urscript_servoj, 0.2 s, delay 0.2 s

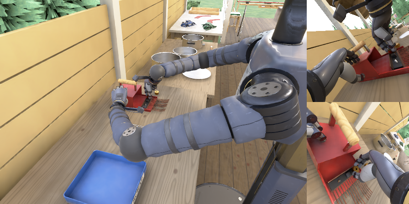R joints 57 30 -72 98 25 -106 104, 563 -183 42, 2 -2 -100, 65 -76 3, 19, tips 15 30 124, 24 63 125, 6 64 125, -10 41 64, -21 39 58. L joints 64 21 -91 64 21 19 46, 650 -68 67, 35 -63 -69, -32 62 -72, 48, tips 15 -15 124, 21 -78 126, 4 -78 125, -12 -79 122, -28 -81 109. Torso joints 737. Base. Camera 157 630 628, 35 -74 -57, -91 -42 0
servoj([0.9960, 0.5255, -1.2504, 1.7024, 0.4380, -1.8542, 1.8213]) # right
rq_move(205) # right
set_thumb([0.015, 0.030, 0.124]) # right
set_index([0.024, 0.063, 0.125]) # right
set_middle([0.006, 0.064, 0.125]) # right
set_ring([-0.010, 0.041, 0.064]) # right
set_little([-0.021, 0.039, 0.058]) # right
servoj([1.1119, 0.3672, -1.5922, 1.1244, 0.3747, 0.3377, 0.8036]) # left
rq_move(128) # left
set_thumb([0.015, -0.015, 0.124]) # left
set_index([0.021, -0.078, 0.126]) # left
set_middle([0.004, -0.078, 0.125]) # left
set_ring([-0.012, -0.079, 0.122]) # left
set_little([-0.028, -0.081, 0.109]) # left
set_torso([0.737])
set_base([0.000, 0.000, 0.0000])

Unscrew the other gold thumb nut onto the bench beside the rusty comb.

servoj([1.0208, 0.7581, -1.3199, 1.8591, 0.5127, -1.3492, 1.3096]) # right
rq_move(247) # right
set_thumb([0.015, 0.037, 0.122]) # right
set_index([0.023, 0.058, 0.124]) # right
set_middle([0.006, 0.059, 0.124]) # right
set_ring([-0.010, 0.040, 0.060]) # right
set_little([-0.021, 0.039, 0.055]) # right
servoj([1.1180, 0.3557, -1.6249, 1.0996, 0.3734, 0.3326, 0.8266]) # left
rq_move(168) # left
set_index([0.021, -0.078, 0.125]) # left
set_middle([0.004, -0.058, 0.119]) # left
set_torso([0.735])
set_base([0.000, 0.000, 0.0001])
